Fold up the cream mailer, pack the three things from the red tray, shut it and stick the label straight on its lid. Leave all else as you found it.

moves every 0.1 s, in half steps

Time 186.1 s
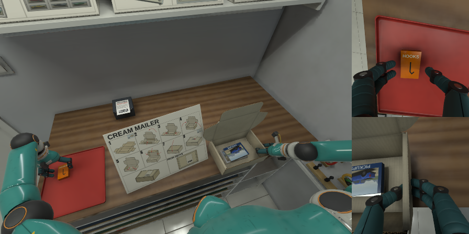C549 R610683350479583552595504532003t500487643i512507645m488507645e669584289 L365681321500600500592500540061t500540645i512462647m488462647e410616262

L502528499
L500526500
L500518500
hold
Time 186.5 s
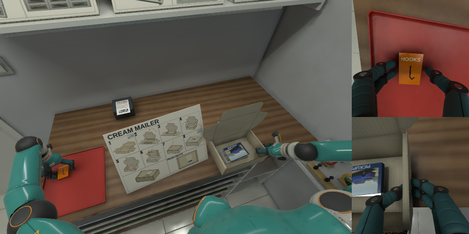C549 R610683350479583552595504532003t500487643i512507645m488507645e669584289 L365685321500600500592501540061t500540645i512462647m488462647e410618262

Li500499500m500499500
Lt500496500i500504500m500504500
Lt500488500i500512500m500512500
hold
Lt500488500i500512500m500512500
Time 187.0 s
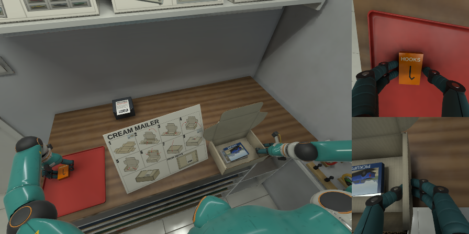C549 R610683350479583552595504532003t500487643i512507645m488507645e669584290 L365685321500600500592500540046t500533646i512469647m488469647e410618262

Lt500495499i500503499m500503499
Lt500488497i500508498m500508498
Lt500481494i500513497m500513497
Lt500480494i500514497m500514497
Lt500480494i500515497m500515497
hold
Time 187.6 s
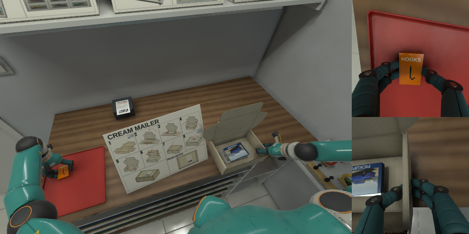C549 R610683350479583552595504532003t500487643i512507645m488507645e669584289 L365685321500600500592500540039t500529645i512472646m488472646e410618262

Li500515496m500515496
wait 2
L500488500
L500472500
L500458500
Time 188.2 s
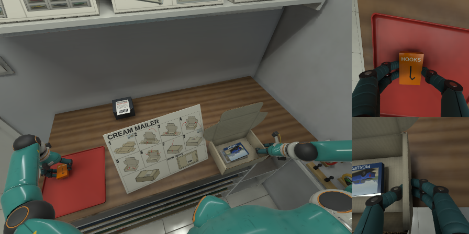C549 R610683350479583552595504532003t500487643i512507645m488507645e669584289 L365682321500600500592500540039t500529645i512472646m488472646e410617262

L503454498
L520440490502498499500
L538428481502496499500
L553430464500494500500
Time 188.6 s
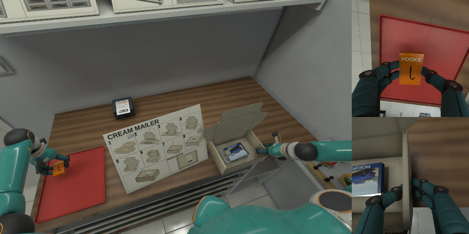C549 R610683350479583552595504532003t500487643i512507645m488507645e669584289 L371668318500600501591500541039t500529645i512472646m488472646e406610253

L568444450499492498500
L581466434499492498500
L594482424501490497500
L600488415501490497500
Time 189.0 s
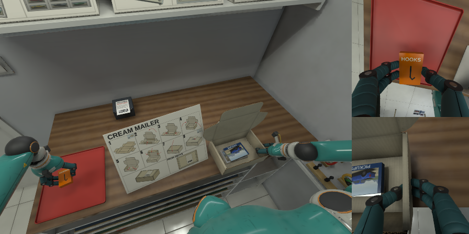C549 R610683350479583552595504532003t500487643i512507645m488507645e669584289 L389661303499600500588500547039t500529645i512472646m488472646e402600232

L601488417499490498500
L607490429499488498500
L613490447501486497500
L621492470500484496500
